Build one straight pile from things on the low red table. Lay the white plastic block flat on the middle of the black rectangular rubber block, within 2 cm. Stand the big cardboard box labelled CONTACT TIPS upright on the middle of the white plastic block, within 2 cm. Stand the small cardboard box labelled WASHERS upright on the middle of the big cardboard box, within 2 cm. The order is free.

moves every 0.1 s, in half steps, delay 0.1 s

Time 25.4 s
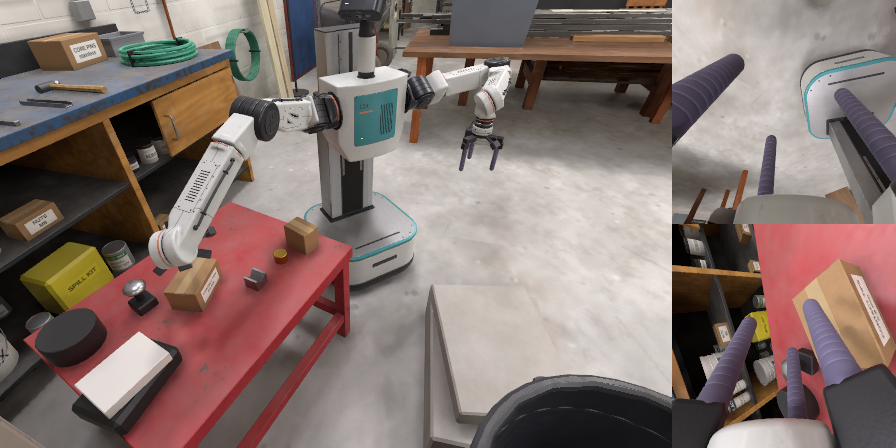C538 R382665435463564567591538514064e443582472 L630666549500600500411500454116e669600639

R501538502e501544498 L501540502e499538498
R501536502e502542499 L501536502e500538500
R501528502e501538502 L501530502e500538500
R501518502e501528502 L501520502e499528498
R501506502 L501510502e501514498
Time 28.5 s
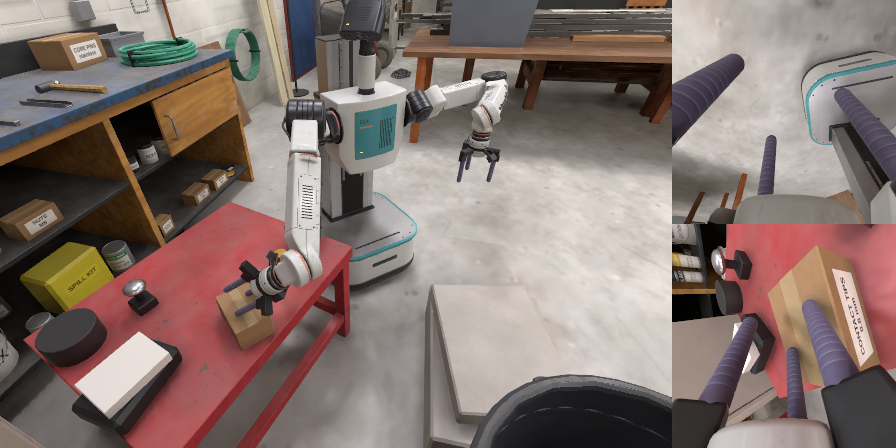C538 R426679400423562515547539579062e478581472 L630678549500600500411500454116e669613639

R577516544501468496500
R573516552500470494500e533448541
R567516558501470496500e529450544
R563516561501470496500e533456543
R559516562501472496500e535462542
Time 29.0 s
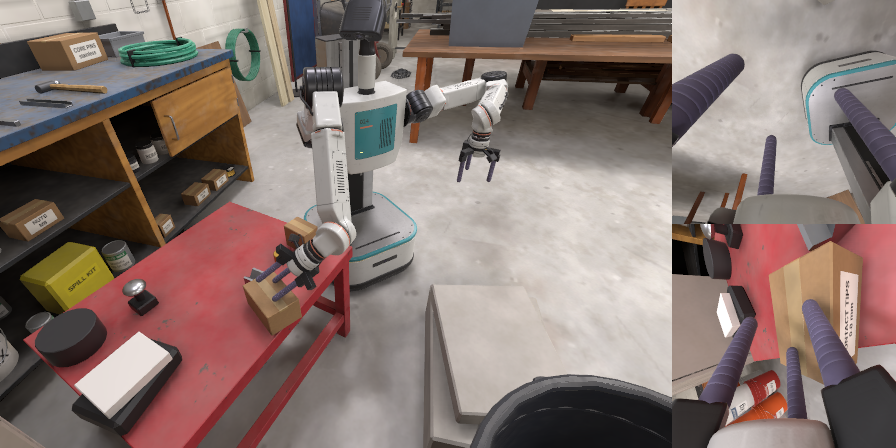C538 R448679412423563487516539591062e489565485 L630677549500600500411500454116e669613639

R551516554501476496500e529472535
R537516541501484496500
R523516529503492495500
R511516518503498495500
hold
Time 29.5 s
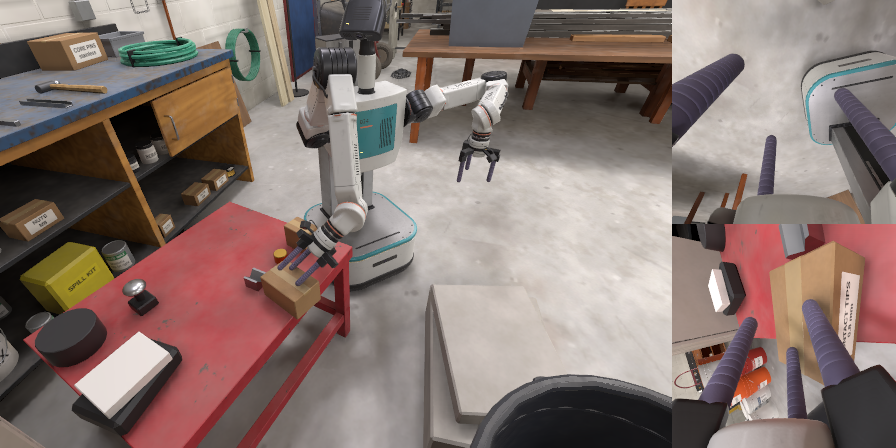C538 R459679422427562471498539592062e497557494 L630678549500600500411500454116e669613639

R502516508501500496500
hold
hold
R509516518503494495500
R518516528503486495500
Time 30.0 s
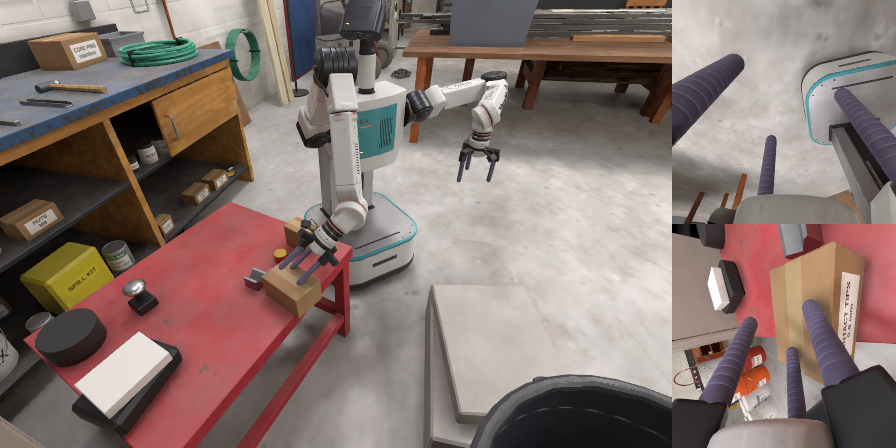C538 R460679423428562470496539592062e497557495 L630678549500600500411500454116e669613639

R523516537501482498500
R526516540501478498500
R527518542503476495500e512486526
R527518542503476495500e507486525
R524518541503478497500
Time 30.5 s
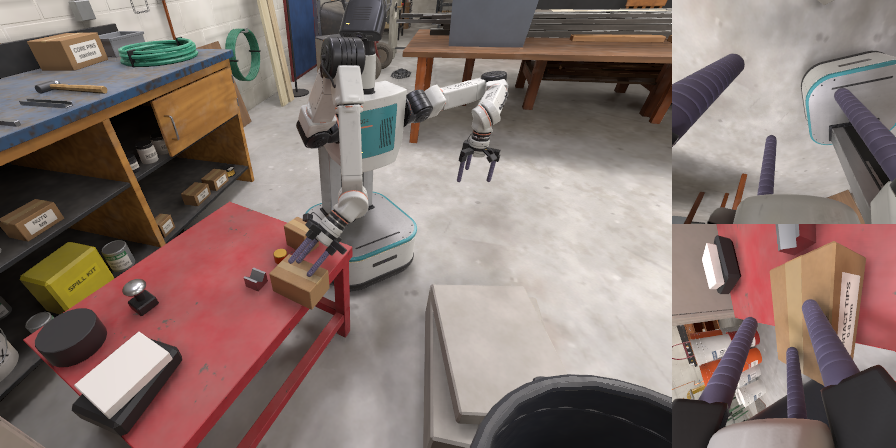C538 R466679430435562456478540589062e502552503 L630678549500600500411500454116e669613639

R523518537503482497500
R517518530505486494500
R510518522505492494500
R505518517505496496500
hold
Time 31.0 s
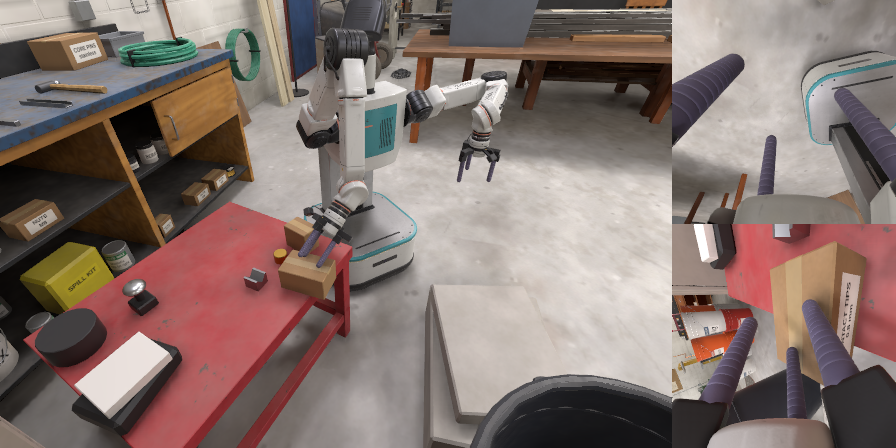C538 R471679437443562446463539584062e505549509 L630677549500600500411500454116e669613639

hold
hold
R504496505501504498540
R507476502499508498540
R509472489494518502540
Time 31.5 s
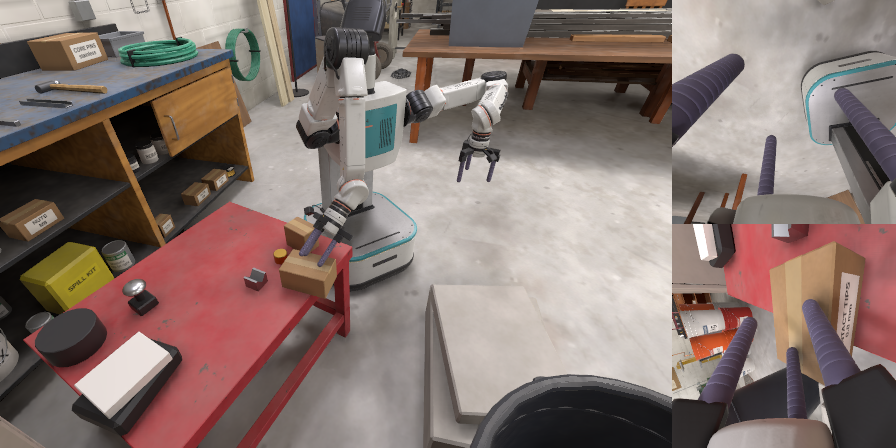C538 R472679437444563446463539584063e505549511 L630678549500600500411500454116e669613639

R513480480490526507522
R516490477486530510500e554538478
R516492477484532511500
R515492479484534509500e541544469
R517490479484534509500e520542461
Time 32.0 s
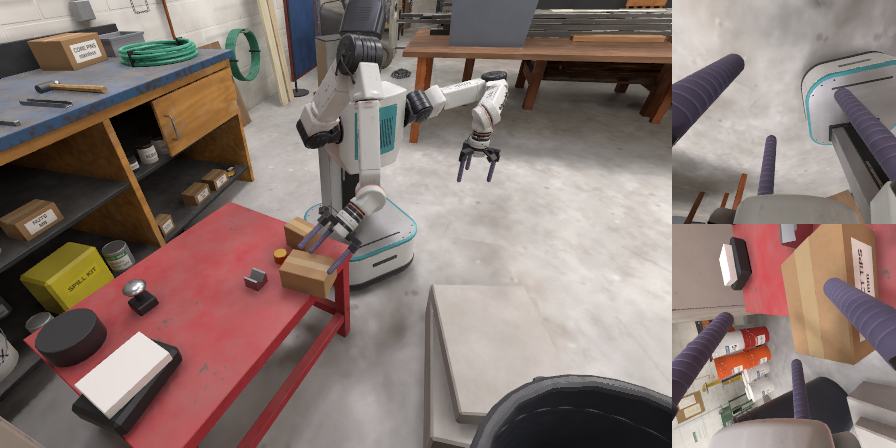C538 R476674433430555454479545587116e516554509 L630677549500600500411500454116e669613639

R516490477486532510500e522544460
R517492479486532510500e522548460
R517490479484532511500e517550460
R517490479484532511500e525556464
R517492479484532511500e533560470
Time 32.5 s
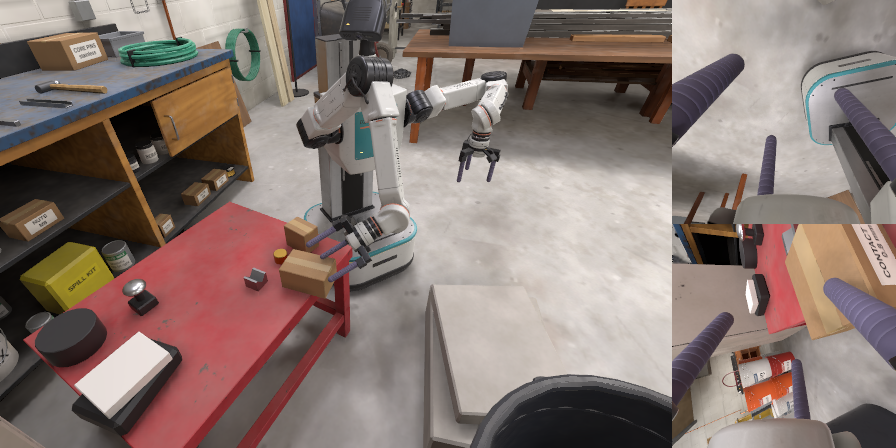C538 R481671427414542473502557582116e521566499 L630678549500600500411500454116e669613639

R519492480484532511500e521562465
R519492480484532511500e509562460
R517494480484532511500e515568465
R515506485484532511500e520578469
R510522493486532510500
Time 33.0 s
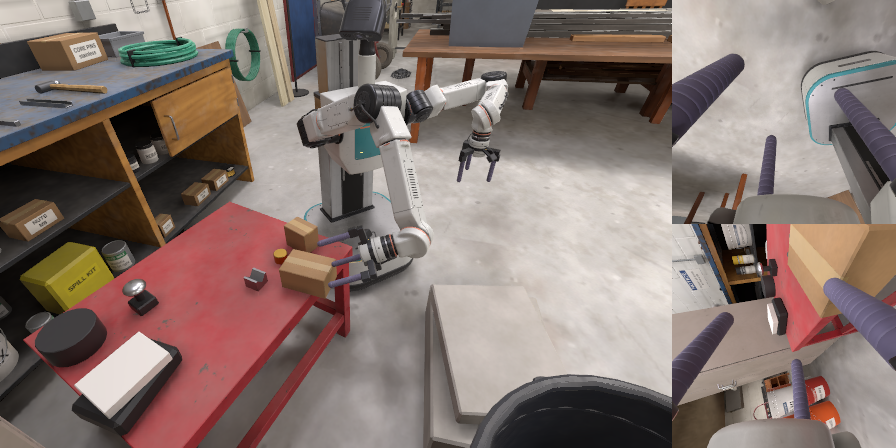C538 R487669421405530499521570568116e526583490 L630677549500600500411500454116e669613639

R499550502486532510500
R491572513484530511500
R488580516486528510500
R490572515486526508500
R493554510489520505500
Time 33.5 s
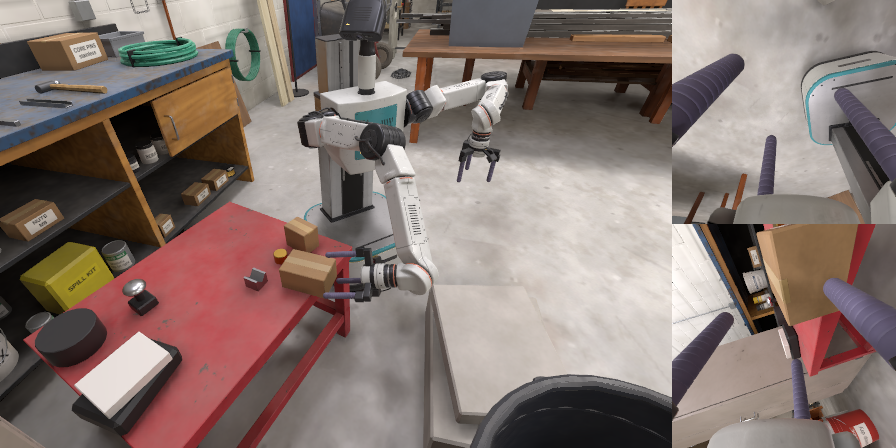C538 R488684422406522525532581549116e529609481 L630677549500600500411500454116e669614639

R496534507495514504500
R495516506496508501500
R496506501
R498500501
hold
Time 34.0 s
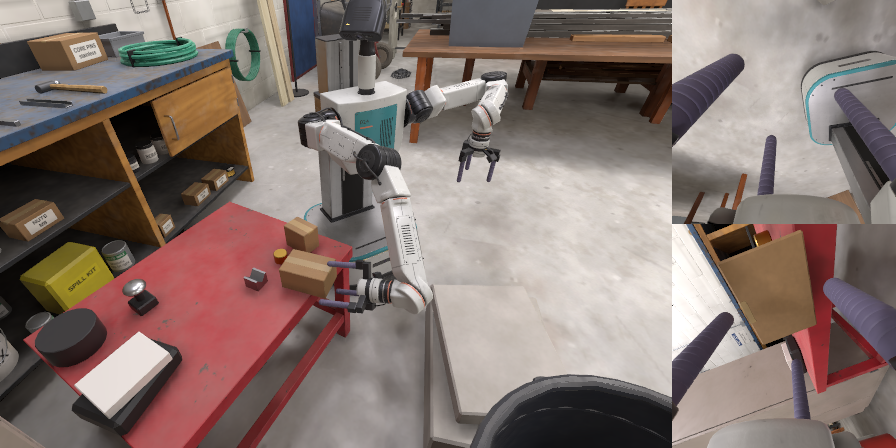C538 R487693423408521535534585540116e527621478 L630677549500600500411500454116e669614639

hold
hold
hold
R498500501
hold
R496500501
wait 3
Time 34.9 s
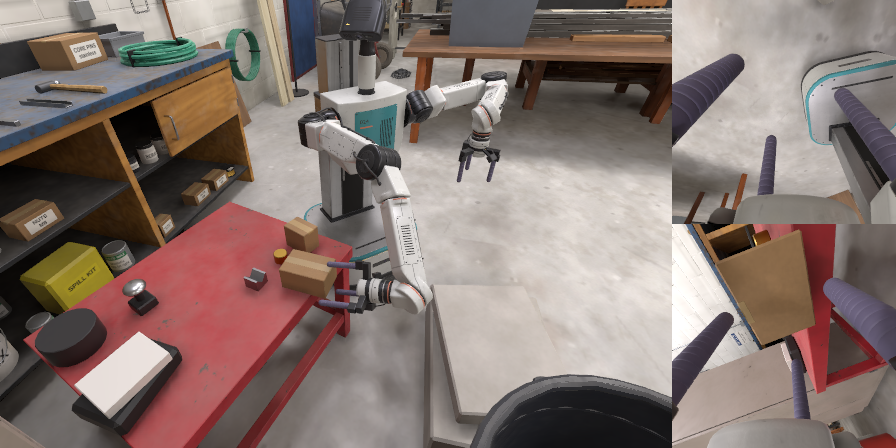C538 R487693423408521534534585540116e527621478 L630678549500600500411500454116e669613639

R487502506
R476504511
R470504513
R472506512
R472506512
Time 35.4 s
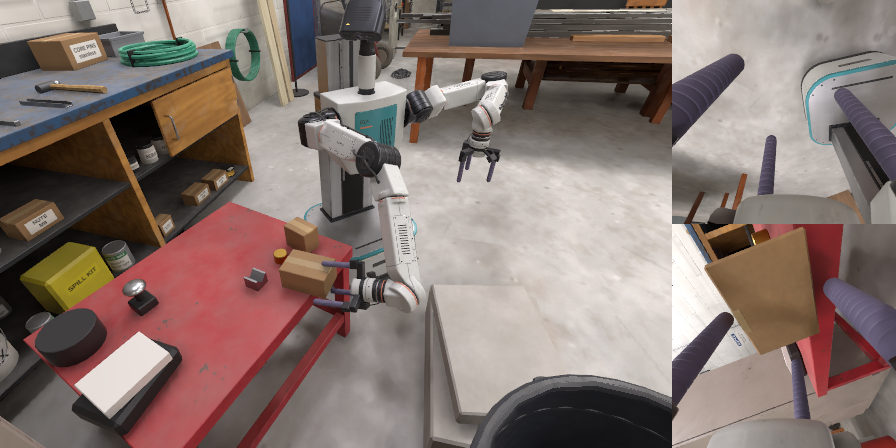C538 R482694425408521534534585540116e527618478 L630678549500600500411500454116e669613639

R474502512500500500497e492492494
R481488507e490484495
R489474505e496476501
R495464506499500498492
R498462507500500500500
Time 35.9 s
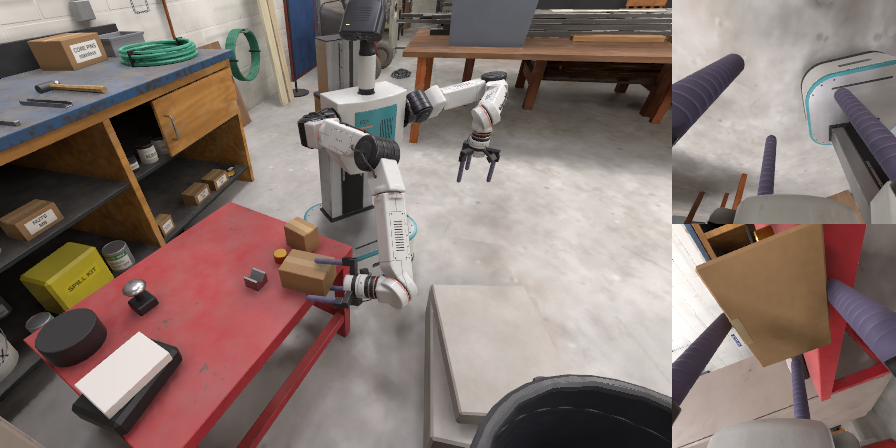C538 R477692428408521534534585540108e525613478 L630678549500600500411500454116e669614639

R497474505
R499490502
hold
R498498501500500500473
hold
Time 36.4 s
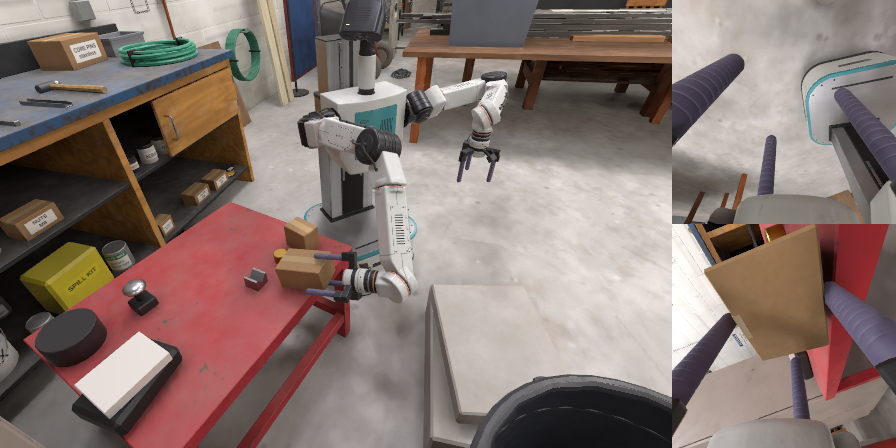C538 R477687428408521534534585540102e526608479 L630678549500600500411500454116e669614639

hold
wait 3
R500494500
R498476501
R499458502
R499454502
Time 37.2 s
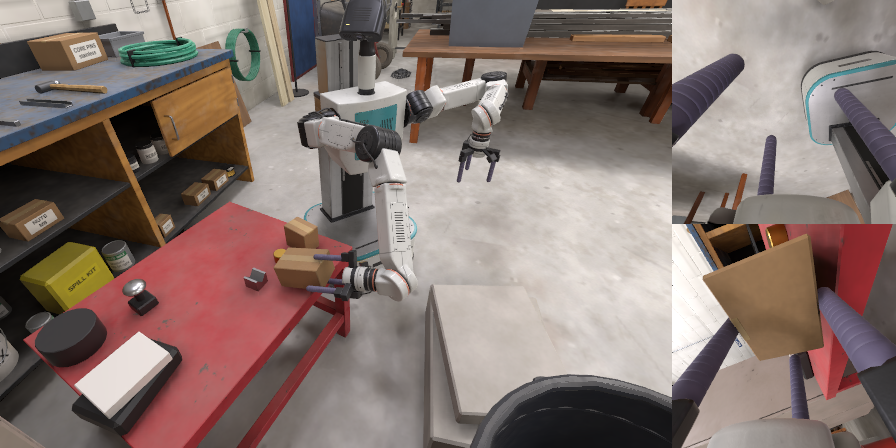C538 R477685428409522534535585539094e526607480 L630678549500600500411500454116e669614639

R501464502
R498476501
R498486501
hold
R498494501504500505500
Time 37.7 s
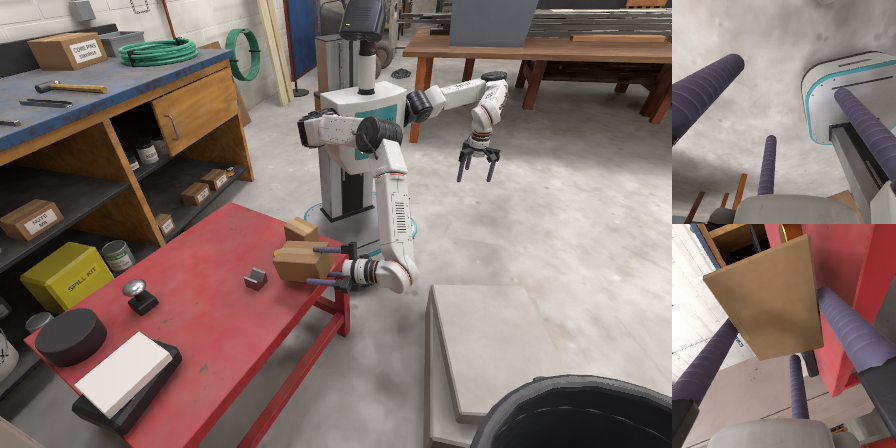C538 R477679428409522534535585539094e527601482 L630678549500600500411500454116e669614639

hold
R499496502505500503500
hold
R498490501
R495468497503494503500
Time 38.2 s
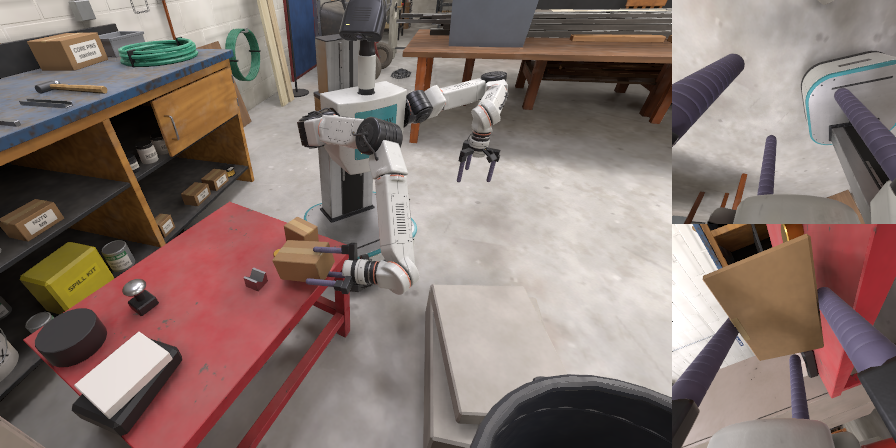C538 R477679428408521534535585540094e527602482 L630678549500600500411500454116e669614639

R488446493502488501500
R462442476504480499500
R435450454504474499500e463444500
R419462444504472499500
R414472441505472496500
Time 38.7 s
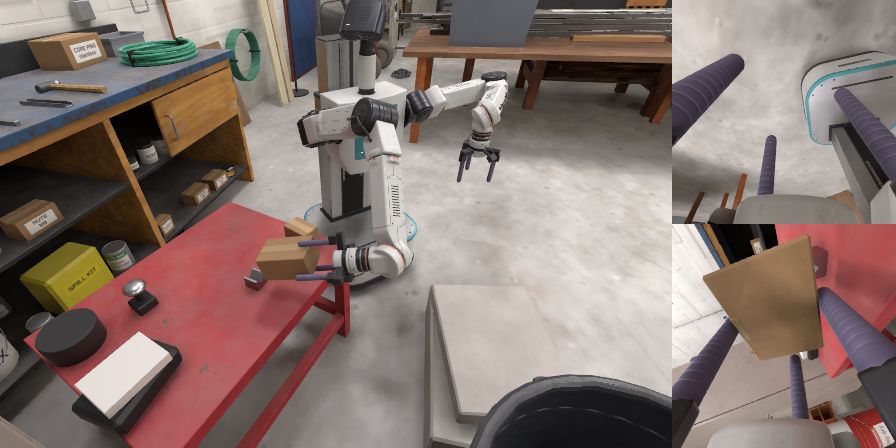C538 R467667420404523516528584547094e523589484 L630677549500600500411500454116e669614639

R414476441505472496500
R414476439504472499500
R414476439504472499500e442472487
R414478441504472499500e435470490
R414478441504472499500
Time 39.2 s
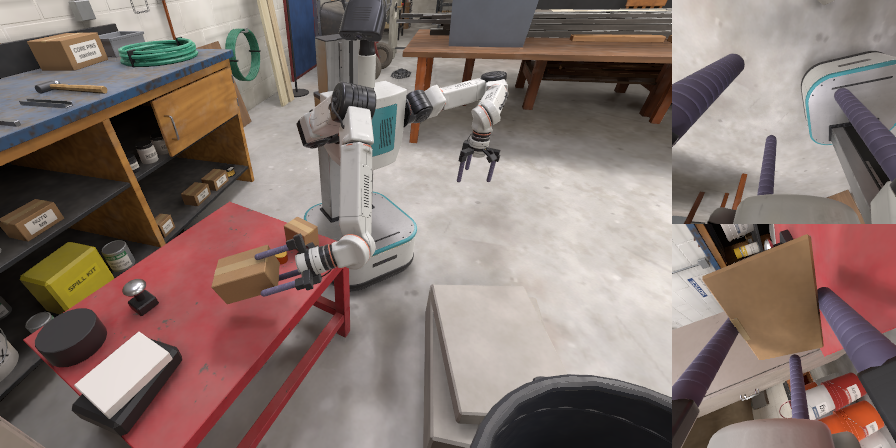C538 R444662403405528488517581556094e508577482 L630677549500600500411500454116e669613639

R416476441502472499500
R416474441501472498500
R416476441503472497500e430482495
R416476441502472499500e427488494
R416474441502472499500e430494495
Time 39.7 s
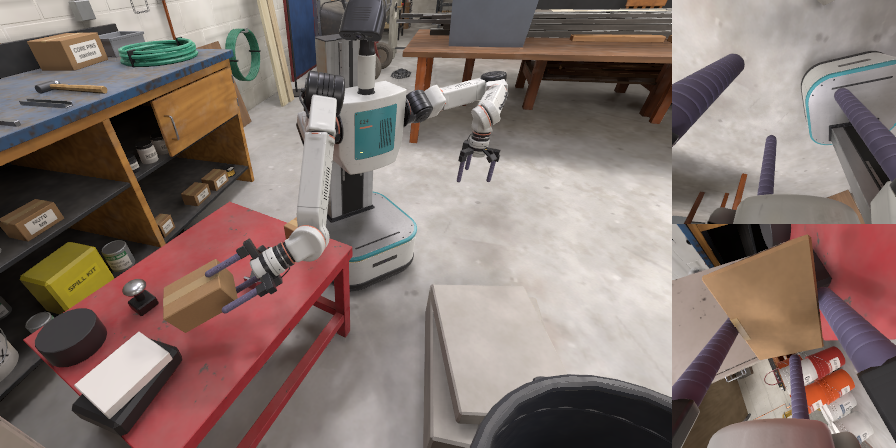C538 R421658385414534462505579561094e489569481 L630677549500600500411500454116e669613639

R419474442502472499500e430496497
R419472442500472500500e427502498
R419472442500472500500
R419472442499472498500
R419472442499472498500
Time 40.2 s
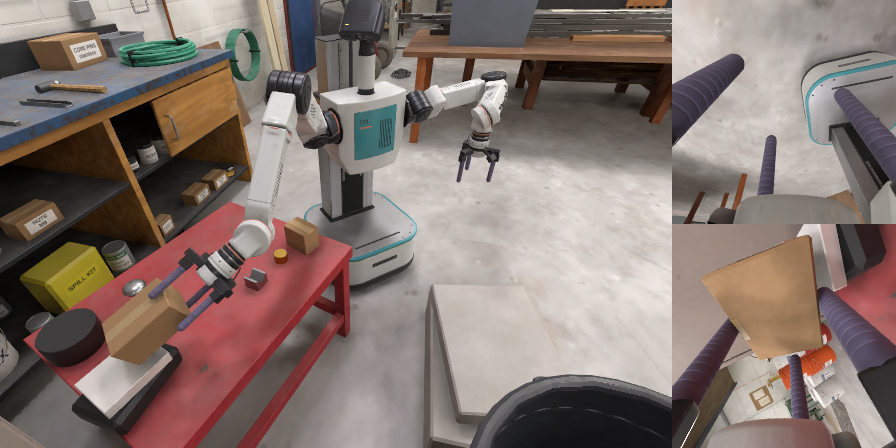C538 R399653368431539440490578562094e467568482 L630677549500600500411500454116e669614639

R419472444500472500500
R427478448500474500500
R436486458500478500500
R459500474498484501500
R482512489497490503500
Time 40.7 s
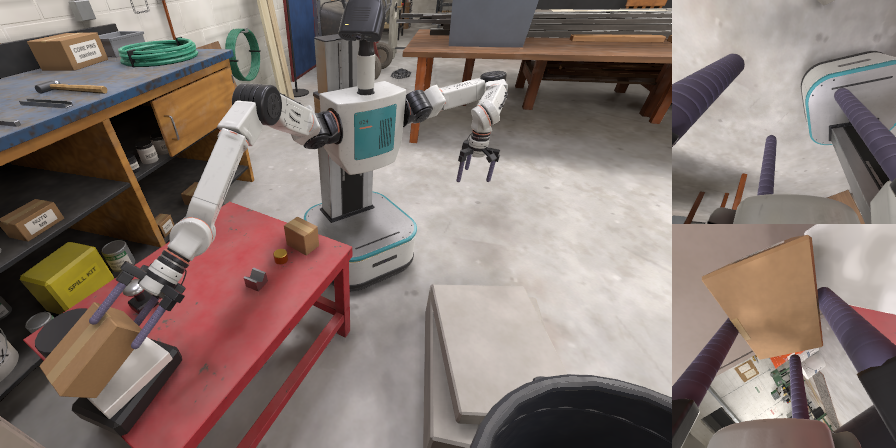C538 R381651355449544426479577560094e444575482 L630677549500600500411500454116e669614639

R494506495
R499496498497498503500
hold
R499490502495500504500
hold
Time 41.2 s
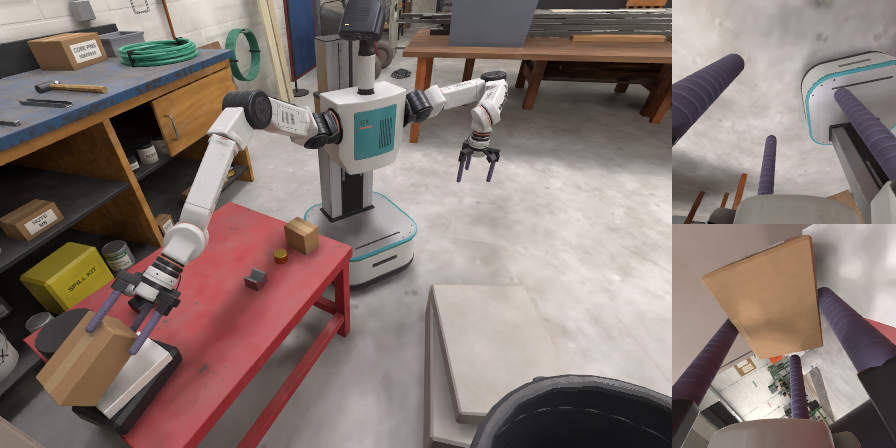C538 R379655353454544423476577558094e437578483 L630677549500600500411500454116e669614639

hold
R502490501497500503500
hold
R501496502497500503500
R502506501
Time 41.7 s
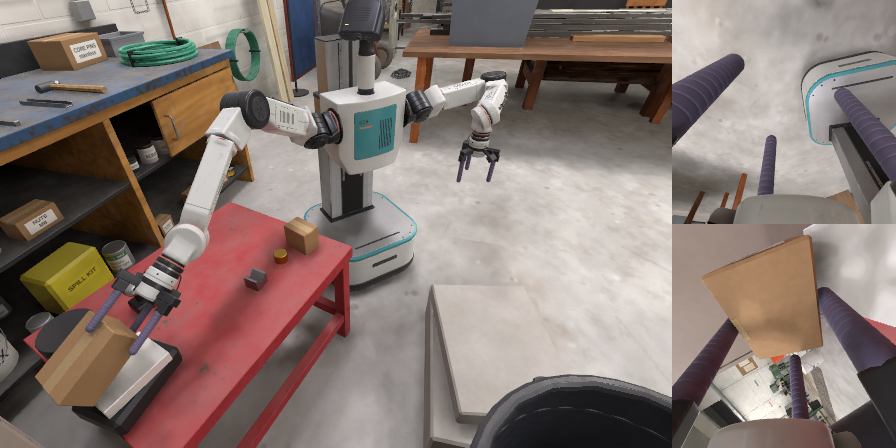C538 R378655353453543422476578557094e435579484 L630677549500600500411500454116e669614639

R504518499498500501522
R504522501
R505520503498500501500
R508528506
R510528505
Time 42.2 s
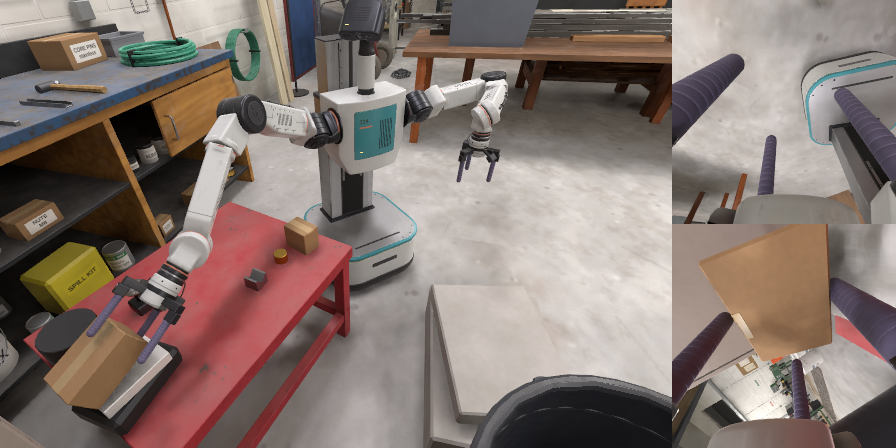C538 R380661353454542422476579557116e432583483 L630677549500600500411500454116e669614639

R509524508
R512514511
R511504518
R512496521
R513494523
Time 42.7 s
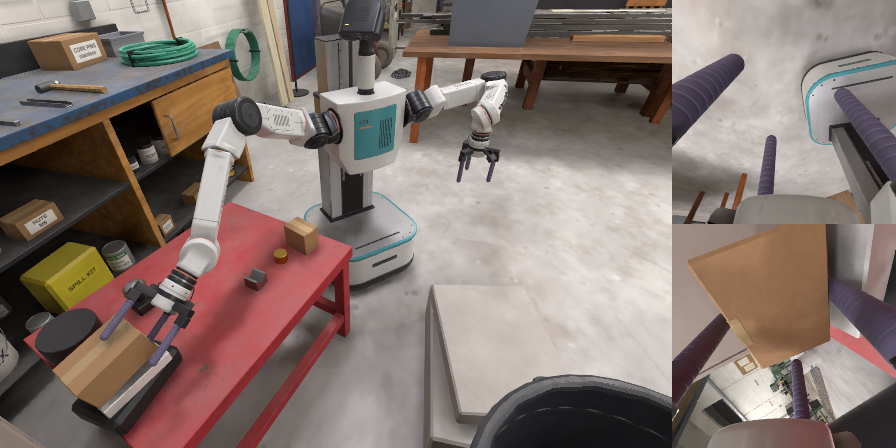C538 R382667355454542422476579557116e428585485 L630677549500600500411500454116e669613639

R513494523
R512494521
R513490523
R514482527
R516474527
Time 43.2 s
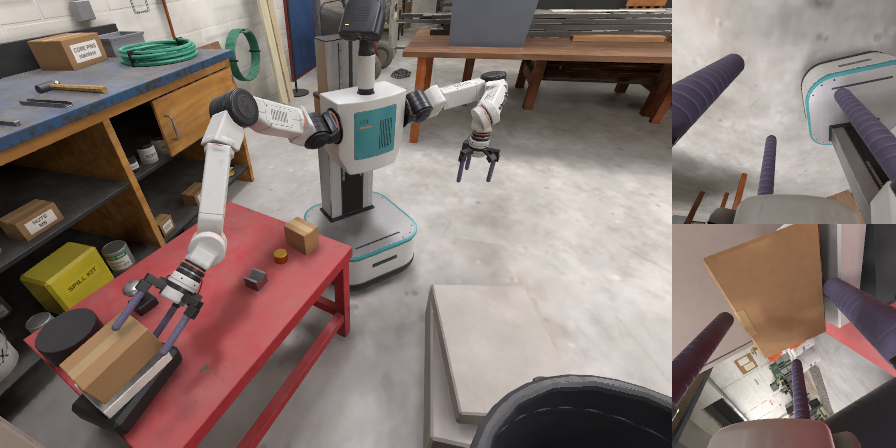C538 R386666361454542422476579556116e425581489 L630677549500600500411500454116e669613639

R515470525
R510476520
R505488511
hold
hold
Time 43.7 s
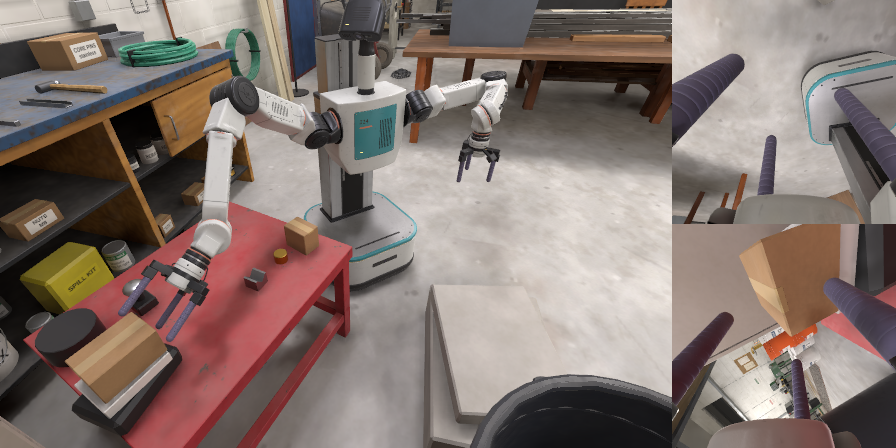C538 R389661365454542422476579557116e426574493 L630677549500600500411500454116e669613639

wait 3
R501496504
hold
R501494502
hold
hold
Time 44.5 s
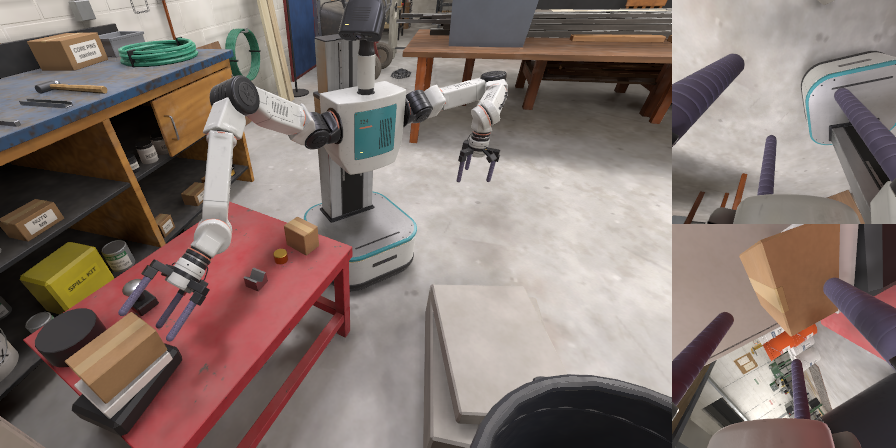C538 R389661366454542422476579557116e426574493 L630677549500600500411500454116e669613639

hold
R517498524502508499500
R535500550506518498500
R552496570510524497500
R560500585512530497500
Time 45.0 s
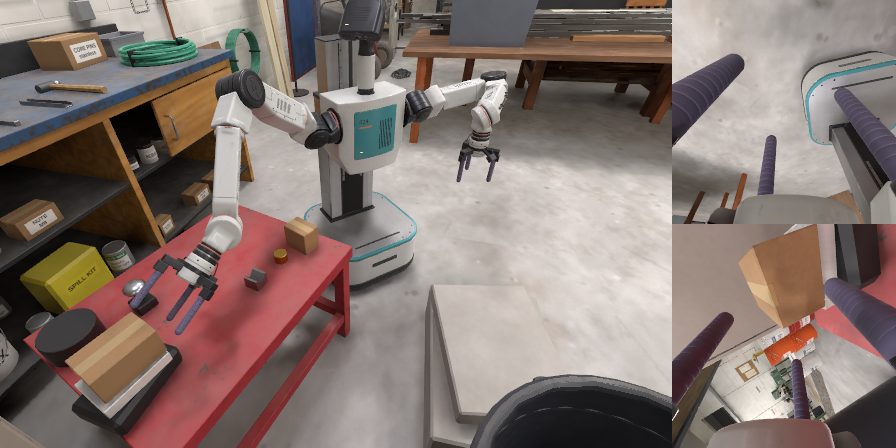C538 R392661371449544426480578560116e431570493 L630677549500600500411500454116e669613639

R563502590512534497500
R564504592513534496500
R565502594513534496500e591464505
R565502596513534496500e577472509
R565504594513534496500e570478511
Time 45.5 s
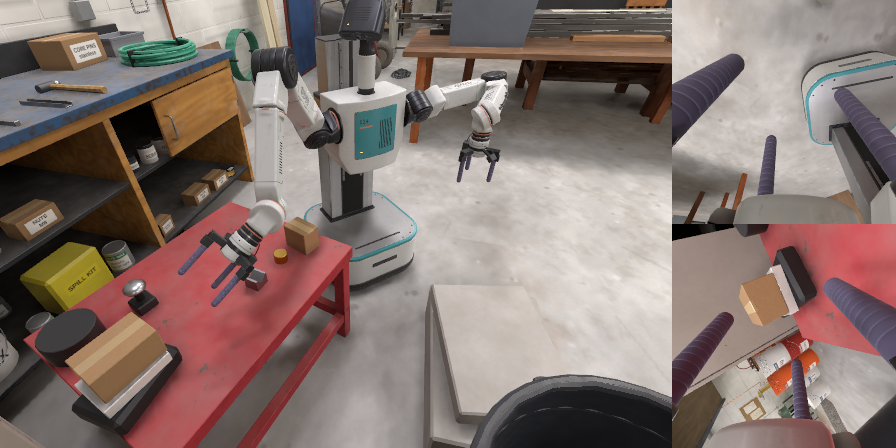C538 R411662397431553451504571571116e457556494 L630677549500600500411500454116e669613639

R566504593514534498500e563484511
R566504593513534496500e557486511
R566502593513534496500e553488512
R569502595513534496500e549490511
R569504595513534496500e547494511
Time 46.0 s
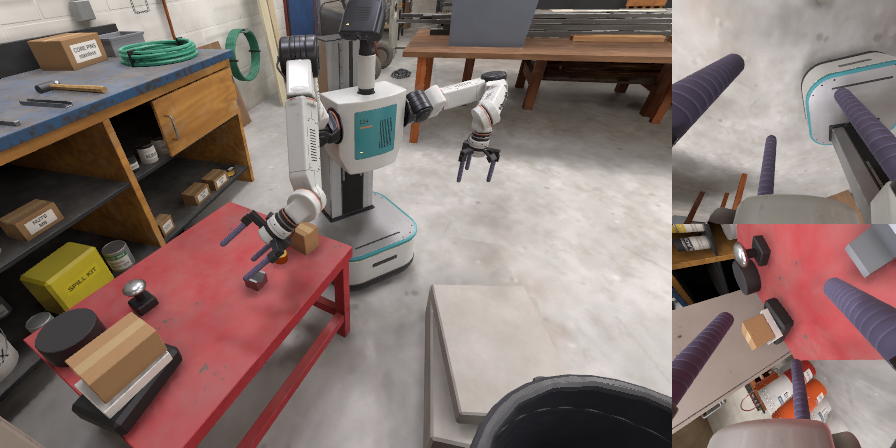C538 R429663422422560480529562573116e474550499 L630677549500600500411500454116e669613639

R568502593513534496500e545496510
R569502595515534496500e543496511
R569502595515534496500e542498509
R571502594513534494500e540500509
R571502594513534494500e538500510
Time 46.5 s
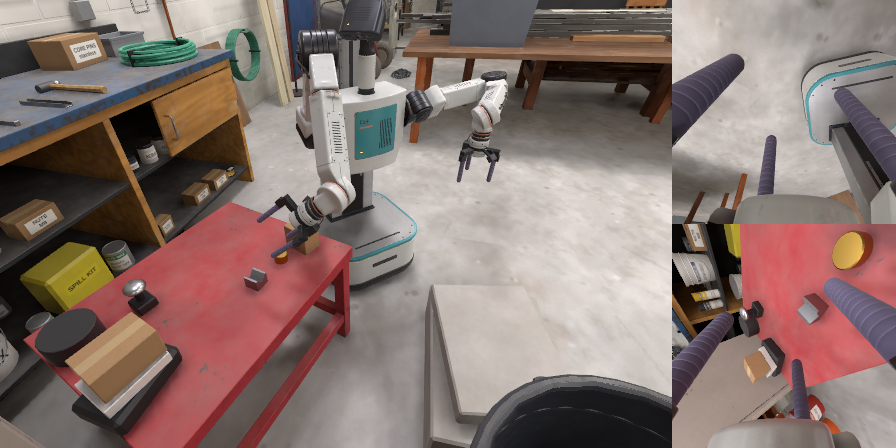C538 R446663445423563508550553568116e486548503 L630677549500600500411500454116e669613639

R569502595513534496500e536502508
R568504593513536496500e533504505
R563510590513534496500e525506501
R544522579512530497500
R521534565510526497500
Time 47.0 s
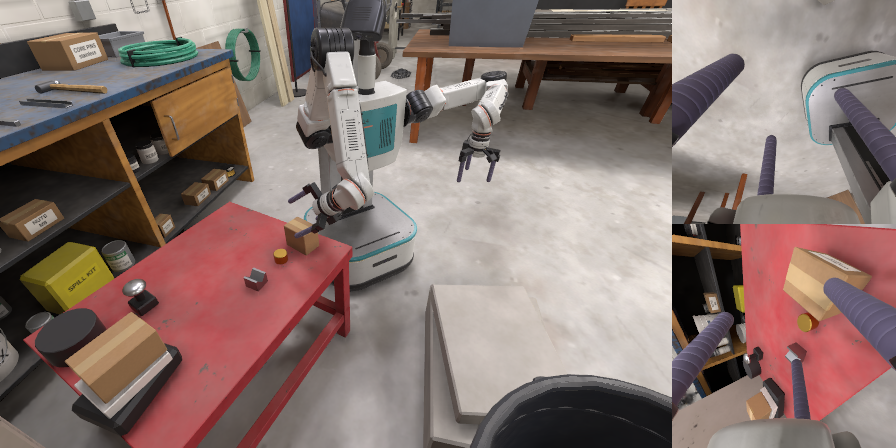C538 R467665472433563540572544554116e495548506 L630678549500600500411500454116e669613639

R502538543507520496500
R490532524505512496500
R491520511
R495508506
hold
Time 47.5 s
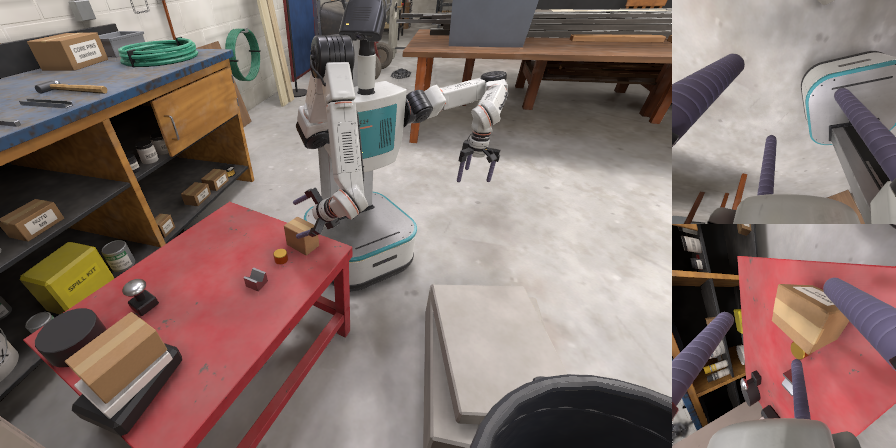C538 R467673481439562550579540546116e495551501 L630677549500600500411500454116e669613639

hold
R498500501
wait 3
R498500501
R496500499
hold
R498500501
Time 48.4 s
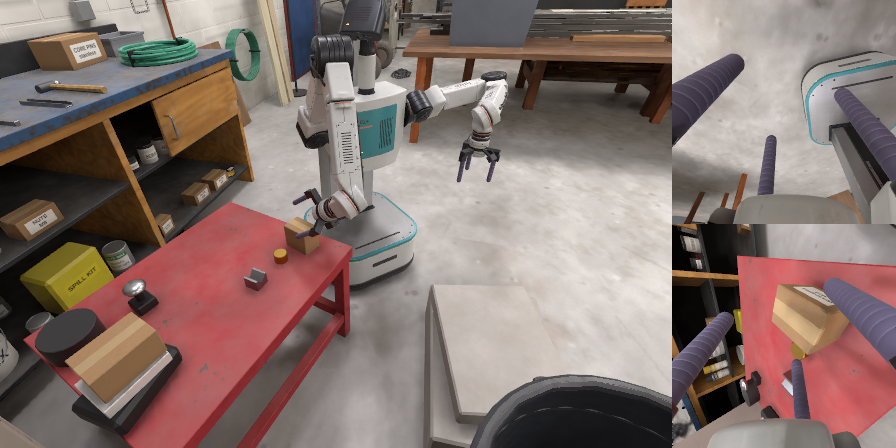C538 R466674481440562550579540546116e495551501 L630678549500600500411500454116e669613639

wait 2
R488510510
R476522517
R471526521500498500500
R471526521
R471526521500498500500e487510483
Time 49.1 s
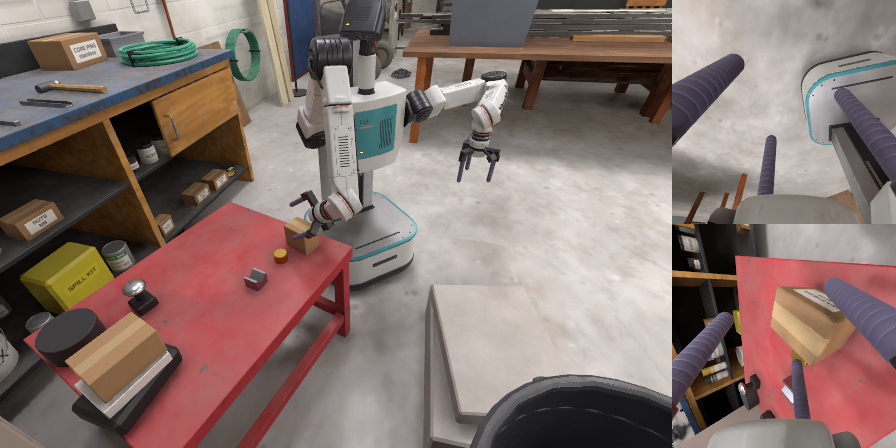C538 R462678484439562550579540547116e494553499 L630677549500600500411500454116e669613639

R471526521
R476522517
R483514513500498500500
R490508507
hold
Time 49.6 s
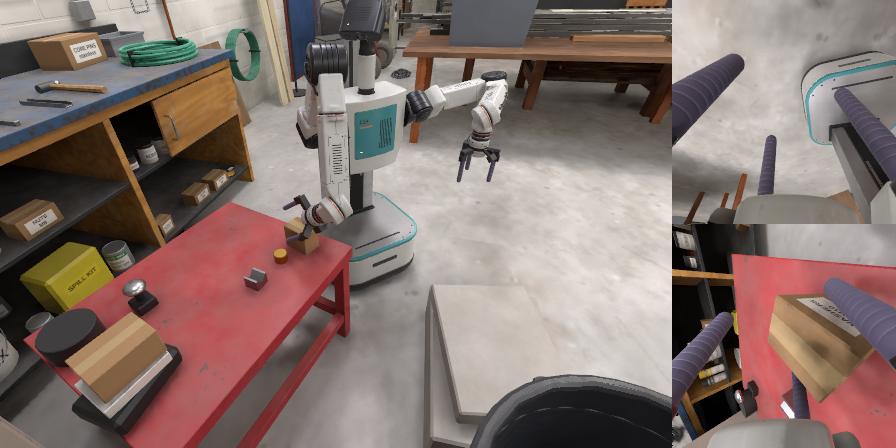C538 R456684489439561550578540548116e492555496 L630677549500600500411500454116e669613639

hold
R500498500499500498460
R501498502499500498460
R499500502500500500460
R498500501500500500470
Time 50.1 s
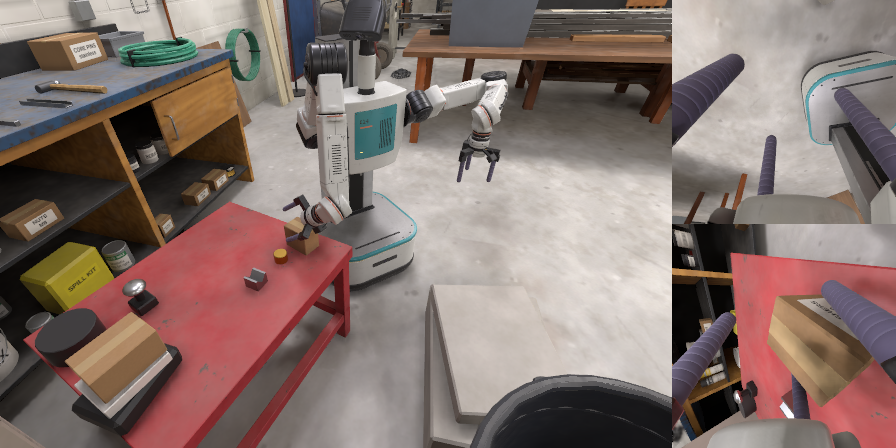C538 R455684489439562549578539548111e491555496 L630678549500600500411500454116e669613639

hold
hold
R498494501
R498472501
R500450500
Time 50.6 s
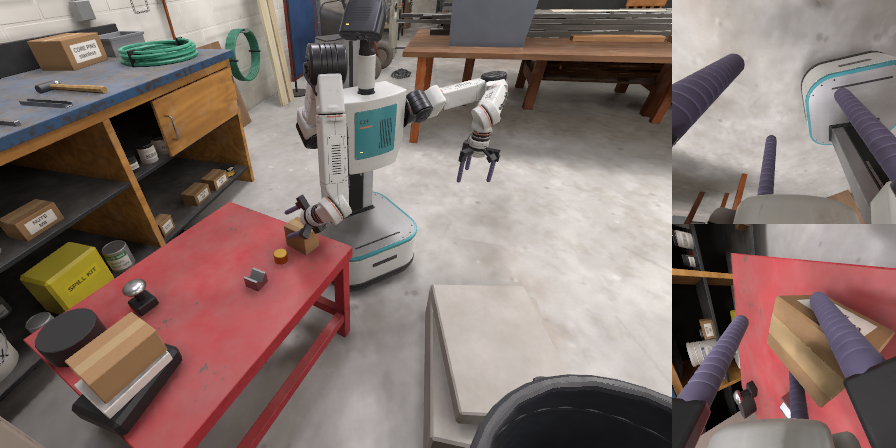C538 R455684489439561550578539548082e491555496 L630678549500600500411500454116e669613639

R501448502
R501456502e493478527
R499472498e494488514
R499486498e499498504
Re502502501
